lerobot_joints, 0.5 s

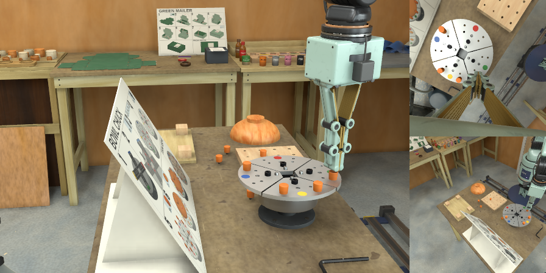R joints -28 38 91 0 51 96, 762 394 139, 0 -1 -100, -92 -38 0, 0. Torso joints 30. Base. Camera 1117 1251 507, -11 -94 -34, -99 11 -1
{"j1.pos": -28.5, "j2.pos": 38.4, "j3.pos": 90.8, "j4.pos": -0.5, "j5.pos": 50.8, "j6.pos": 96.4, "grip.pos": 0, "t1.pos": 30.2, "forward.pos": 0.0, "left.pos": 0.0, "turn_left.pos": 0.0}

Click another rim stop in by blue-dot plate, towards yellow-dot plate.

{"j1.pos": -28.4, "j2.pos": 37.7, "j3.pos": 90.6, "j4.pos": -0.4, "j5.pos": 51.7, "j6.pos": 96.3, "grip.pos": 18, "t1.pos": 30.3, "forward.pos": 0.0, "left.pos": 0.0, "turn_left.pos": 0.0}
